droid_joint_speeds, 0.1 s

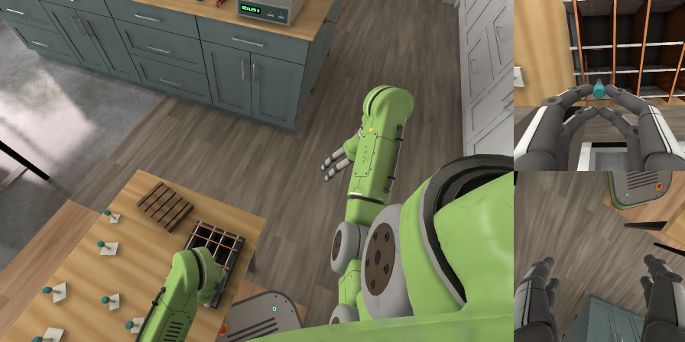R joints 36 -27 80 62 114 155 0, 384 -414 973, 0 0 -100, 19 98 0, 126, tips 18 -74 147, 18 74 147, -18 74 147, -18 -74 147. L joints -42 -38 25 116 133 129 -48, 230 64 827, 0 0 -100, 72 -69 0, 15, tips 19 14 147, 18 -16 147, -18 -9 144, -18 7 144. Torso joints 763. Base. Camera 97 -23 1596, 51 -17 -84, -32 -95 0

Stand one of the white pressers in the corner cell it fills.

[0.00, 0.00, 0.00, 0.00, 0.00, 0.00, 0.00, 0.00, 0.000, 0.000, 0.000, 0.000, 0.000, 0.000, 0.000, 0.000, 0.000, 0.000, 0.000, 0.000, -0.01, 0.01, 0.01, -0.01, -0.01, 0.01, 0.00, 0.86, 0.000, 0.000, 0.000, 0.000, -0.020, 0.000, 0.000, -0.011, 0.000, 0.000, 0.012, 0.000, 0.000, 0.000, 0.000, 0.00]
